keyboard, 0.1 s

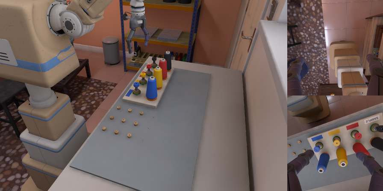R -24 385 893, 0 100 0, 65 0 76, 90, tips 0 -53 146, 0 53 147. L -481 423 1272, 0 100 0, 94 0 -34, 126, tips 0 75 146, 0 -74 147. Base. Camera 1480, 0 60 80, 100 0 0

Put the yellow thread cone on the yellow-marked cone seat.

esc
